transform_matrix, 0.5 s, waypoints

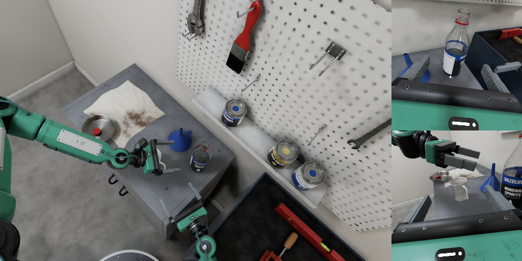R 487 136 151, 24 97 -9, 97 -24 0, 110. L 573 245 184, 80 -49 -34, -52 -85 0, 105. Camera 306 2 1090, 40 26 -88, 69 -71 11
right matrix: 0.017 0.971 0.237 0.487 0.089 -0.237 0.967 0.136 0.996 0.005 -0.090 0.151; gripper: 0.110
left matrix: 0.290 -0.523 0.801 0.573 -0.175 -0.852 -0.493 0.245 0.941 0.003 -0.339 0.184; gripper: 0.105

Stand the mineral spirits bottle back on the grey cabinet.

done
